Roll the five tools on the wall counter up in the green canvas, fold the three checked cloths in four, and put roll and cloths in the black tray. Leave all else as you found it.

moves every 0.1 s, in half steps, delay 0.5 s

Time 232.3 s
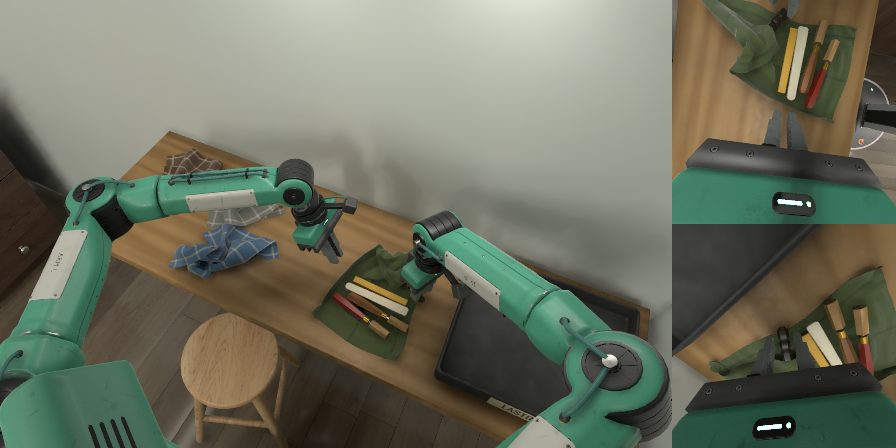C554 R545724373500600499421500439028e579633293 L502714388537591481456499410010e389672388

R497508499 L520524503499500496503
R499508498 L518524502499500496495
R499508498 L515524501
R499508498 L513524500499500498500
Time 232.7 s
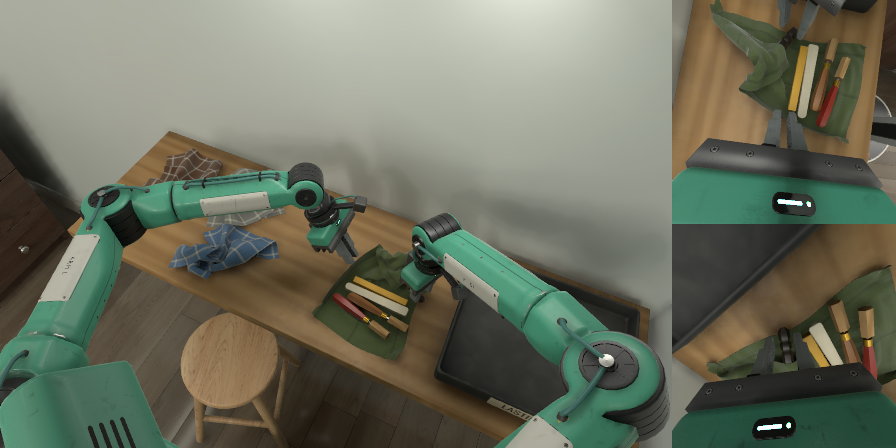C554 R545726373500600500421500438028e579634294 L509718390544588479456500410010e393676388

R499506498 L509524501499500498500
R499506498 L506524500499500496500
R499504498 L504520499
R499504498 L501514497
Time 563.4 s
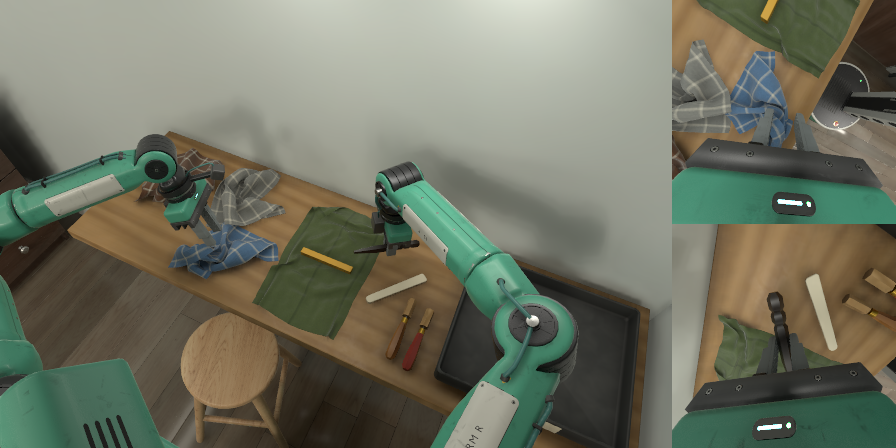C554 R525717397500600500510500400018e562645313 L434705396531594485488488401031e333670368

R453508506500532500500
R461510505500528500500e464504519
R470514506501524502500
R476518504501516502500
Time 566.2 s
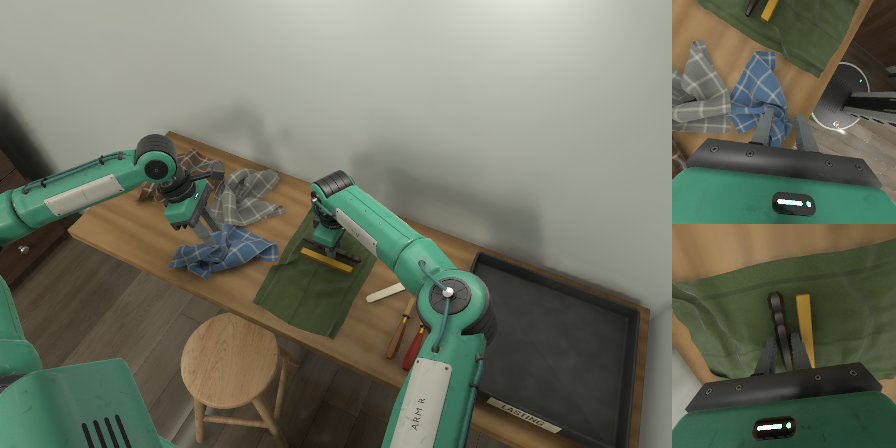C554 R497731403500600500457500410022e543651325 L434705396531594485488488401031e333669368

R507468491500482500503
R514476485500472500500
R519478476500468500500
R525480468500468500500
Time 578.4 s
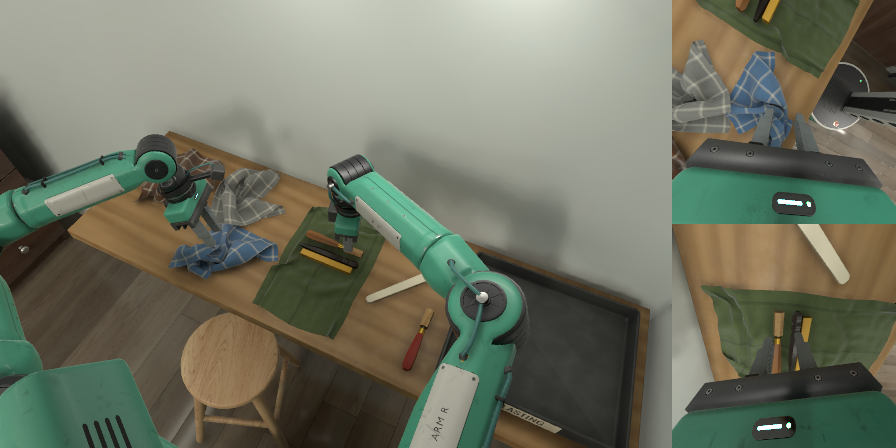C554 R507717399501600500484500401031e551644320 L434705396531594485488488401031e333670368

R541506460498468501500
R540508463500470500500
R537510466500472500500
R532510470500476500500
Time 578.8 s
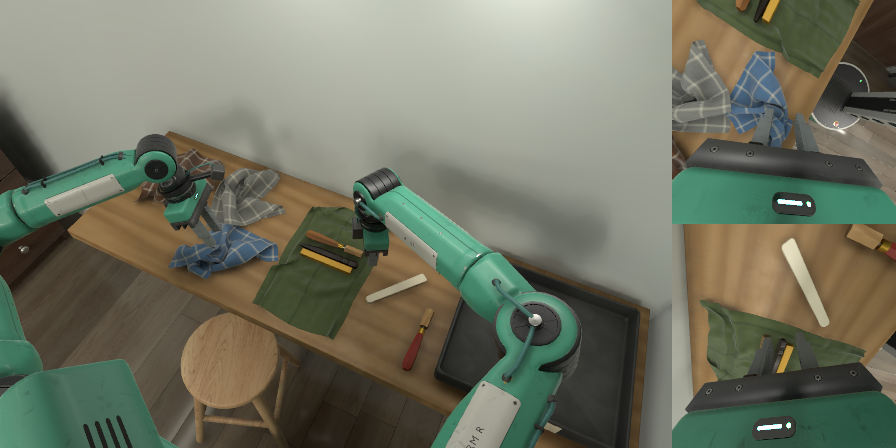C554 R519716390500600501506501400034e564642311 L434705396531594485488488401031e333670368

R524508477500482500500e514502486
R516506484499488498500
R507502491500494500500
hold
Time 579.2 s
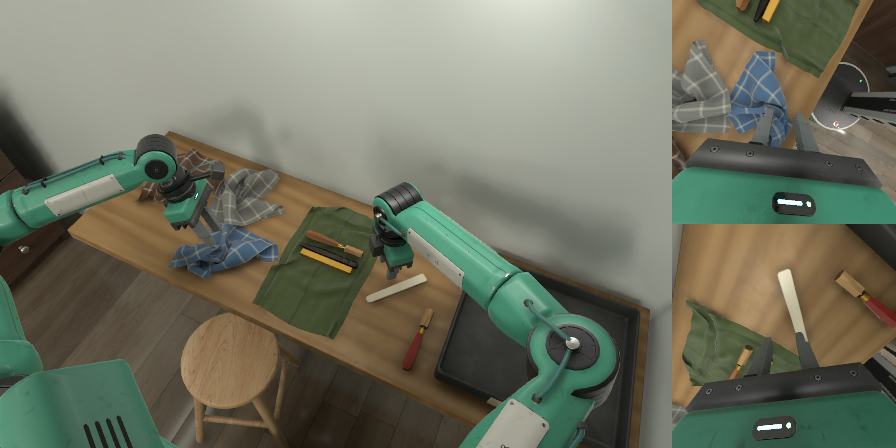C554 R527717382500600501529501404034e573643304 L434705396531594485488488401031e333670368

hold
hold
R501508497
R501518497
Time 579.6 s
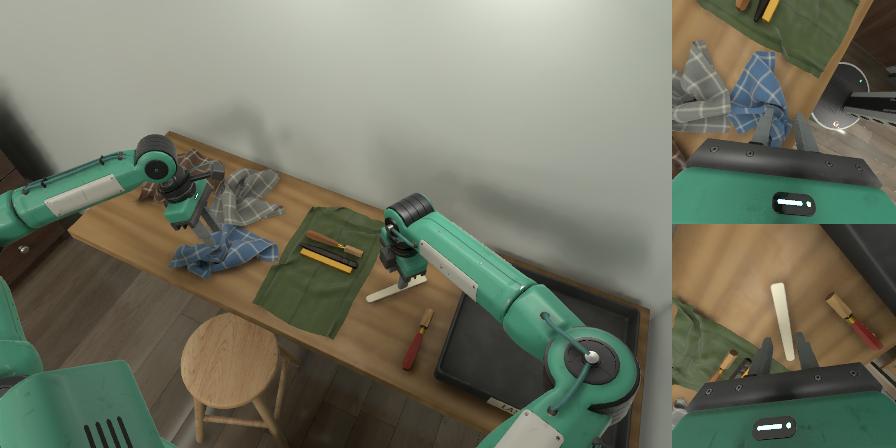C554 R532719379500600500540500409034e577643299 L434705396531594485488488401031e333670367

R501530496
R501536496
R501536496
R501534497500498500497
R501524497
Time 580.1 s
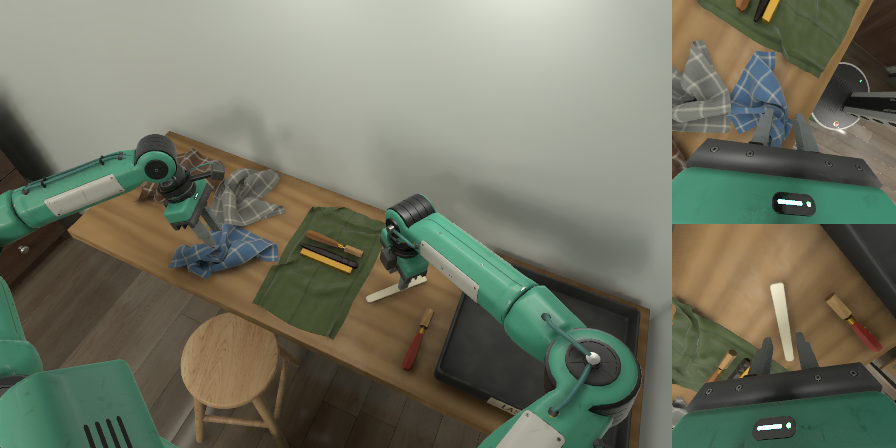C554 R532720378500600500541500409034e578645299 L434705396531594485488488401031e333670368

R501516497500500500500
hold
hold
hold
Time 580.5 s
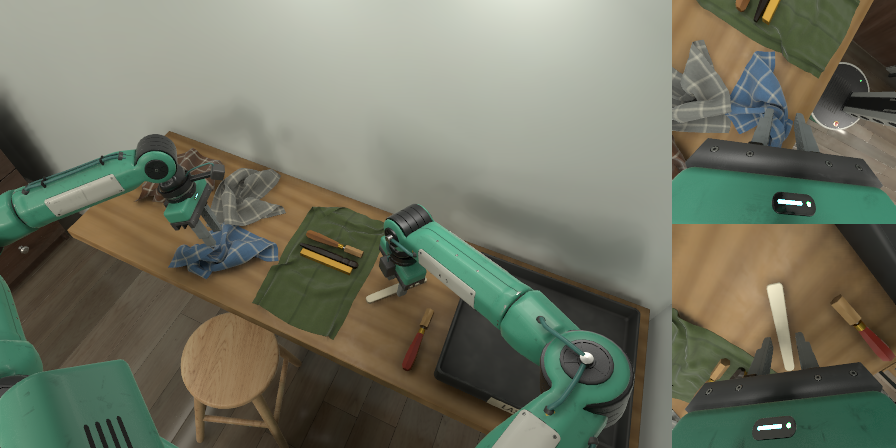C554 R532727378500600500541500409034e578648300 L434705396531594485488488401031e333670368

hold
hold
R501498497500500500495
hold
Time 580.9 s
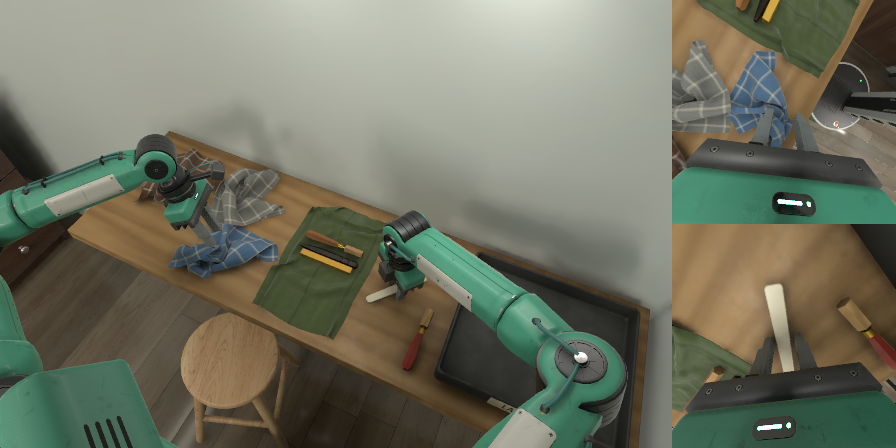C554 R532731378500600500541500409031e578650301 L434705396531594485488488401031e333670368

R499498498500500500495
hold
R501498496500500500495
hold
R501500497
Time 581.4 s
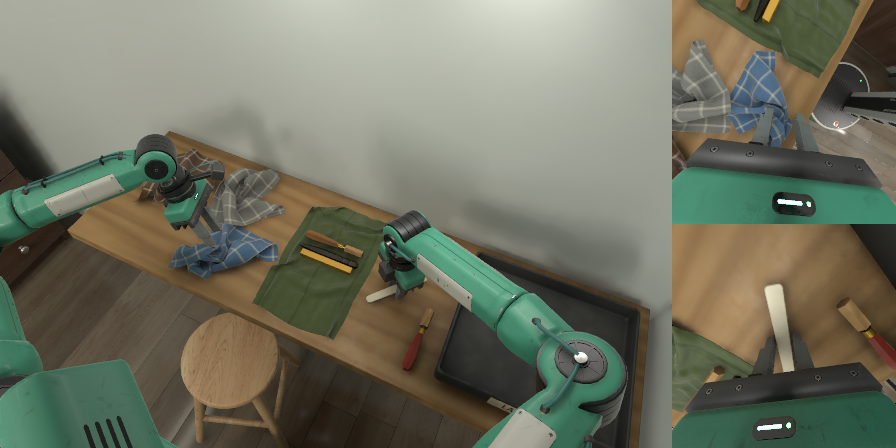C554 R532731378500600500541500409026e578650301 L434705396531594485488488401031e333670368

R501500497500500500495
hold
hold
R500484500500504500500
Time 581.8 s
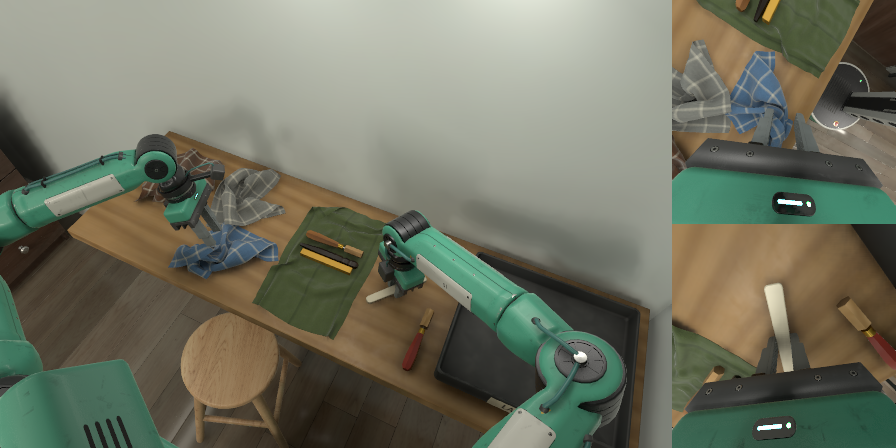C554 R532731378500600500541500409020e578650301 L434705396531594485488488401031e333670368

R499470503500506500500
R496454506502510499500
R493452509502514499500
R489464517500520500500
R485484524500526500500
R476496534500530500500e465500533
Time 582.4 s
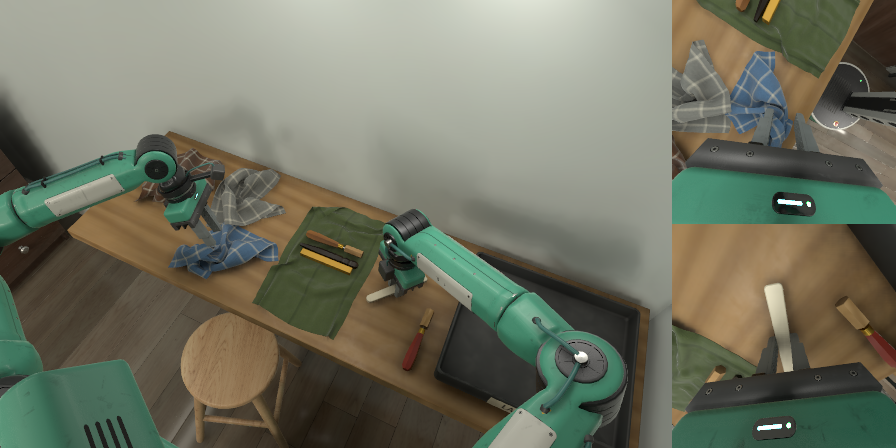C554 R532728379500600500539500408019e577649301 L434705396531594485488488401031e333670368

R470496542500532500500e455500541
R462496549502534499500e446502546
R460498554502534499500
R457498558503532501500
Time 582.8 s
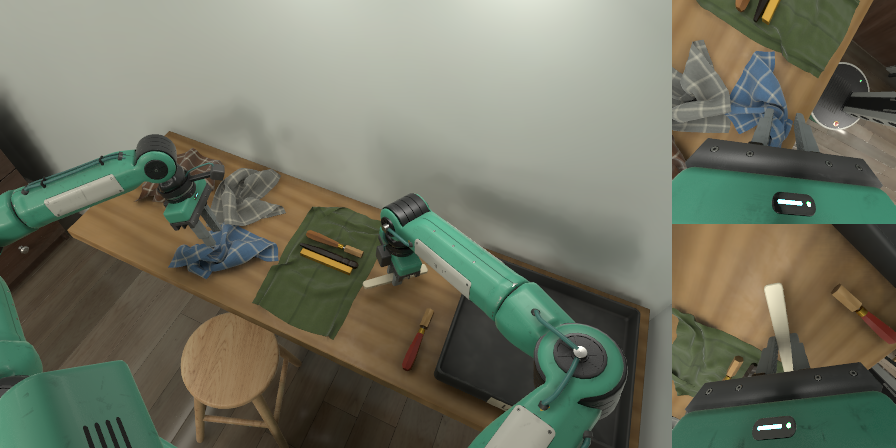C554 R530722381500600500528500404019e576646302 L434705396531594485488488401031e333670367

R457498558503532501500
R456496556502534499500
R457496551502534499500
R460496544502532499500
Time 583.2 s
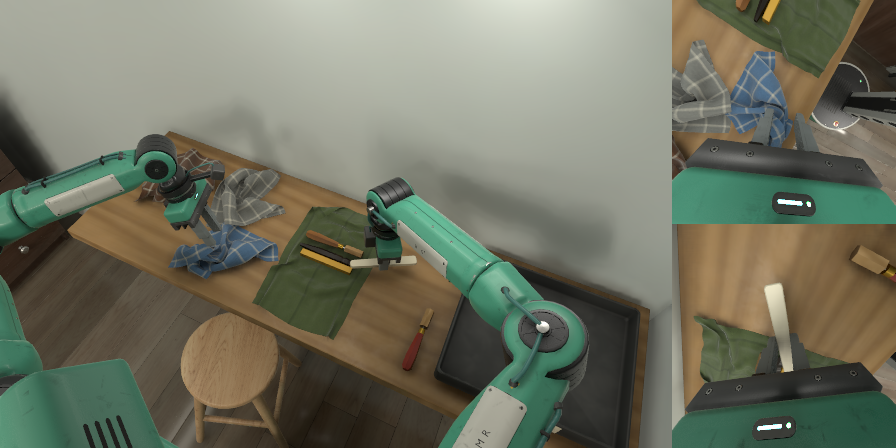C554 R523721391501600500505500400019e567645309 L434705396531594485488488401031e333670367

R464500536502530499500
R469506528500522500500
R472516523500514500500
R472526518502508499500
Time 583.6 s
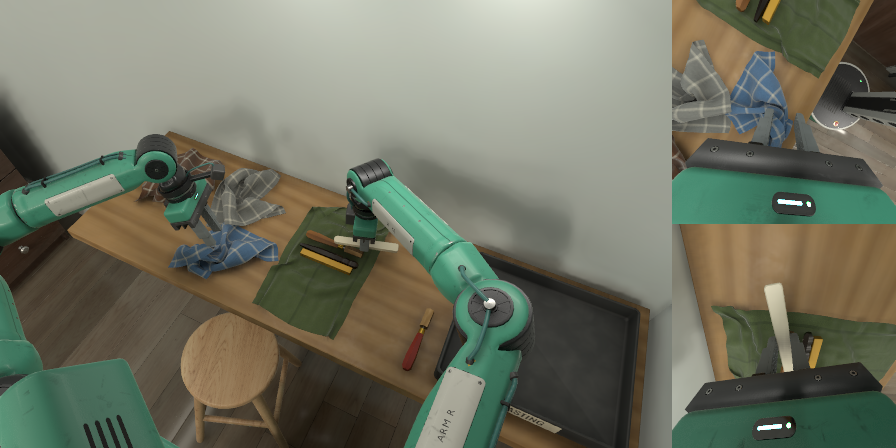C554 R514721404500600500480500402019e554648319 L434705396531594485488488401031e333670368

R476534515502506499500
R482530510503506501500
R489522506500506500500
R496510501
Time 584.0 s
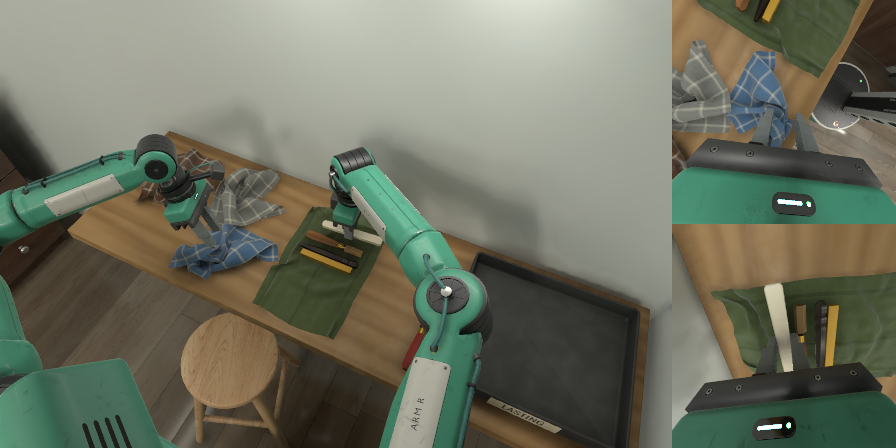C554 R505723412500600499461499408019e539652326 L434705396531594485488488401031e333670368

R496504495
R499498492
R498496488
R497498486
